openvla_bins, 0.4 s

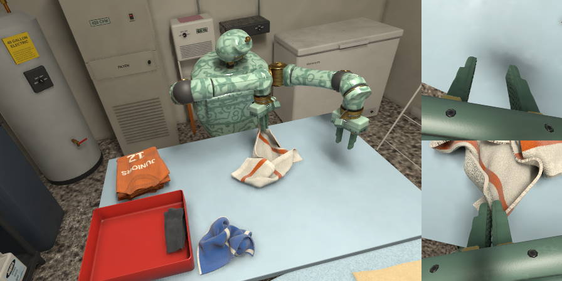R 225 -55 1096, 16 82 54, -76 46 -46, 4. L 494 7 964, 14 79 59, -49 -46 74, 40. Base. Camera 1584, -12 -79 -60

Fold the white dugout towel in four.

121 103 88 110 135 120 0 128 128 128 128 128 128 92 128 128 128
